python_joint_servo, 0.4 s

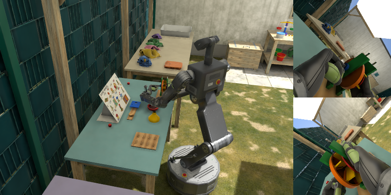R joints 34 -3 -84 71 124 94 12, 517 56 128, 94 33 2, 33 -94 -2, 30, tips 55 104 75, 27 143 96, 4 153 102, -17 145 97, -40 123 85. L joints 25 17 -17 53 -57 67 161, 520 87 111, -25 -97 4, -97 25 -6, 0, tips 21 -44 80, 16 -52 126, 6 -44 75, -10 -40 67, -22 -38 60. Torso joints 464. Base. Camera -1194 1392 1282, 71 -48 -52, -55 -84 2
right.servo_j([0.593, -0.048, -1.471, 1.235, 2.169, 1.641, 0.213])
right.gripper.move(0.030)
right.move_thumb(0.055, 0.104, 0.075)
right.move_index(0.027, 0.143, 0.096)
right.move_middle(0.004, 0.153, 0.102)
right.move_ring(-0.017, 0.145, 0.097)
right.move_little(-0.040, 0.123, 0.085)
left.servo_j([0.442, 0.291, -0.290, 0.932, -0.989, 1.163, 2.815])
left.gripper.move(0.000)
left.move_thumb(0.021, -0.044, 0.080)
left.move_index(0.016, -0.052, 0.126)
left.move_middle(0.006, -0.044, 0.075)
left.move_ring(-0.010, -0.040, 0.067)
left.move_little(-0.022, -0.038, 0.060)
torso.move(0.464)
base.move(0.000, 0.000, 0.000)

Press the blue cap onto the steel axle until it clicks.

right.servo_j([0.612, -0.091, -1.455, 1.180, 2.171, 1.616, 0.222])
right.move_little(-0.040, 0.122, 0.086)
left.servo_j([0.402, 0.276, -0.312, 0.991, -1.005, 1.139, 2.822])
left.move_index(0.016, -0.050, 0.124)
left.move_middle(0.006, -0.043, 0.075)
left.move_little(-0.023, -0.038, 0.061)
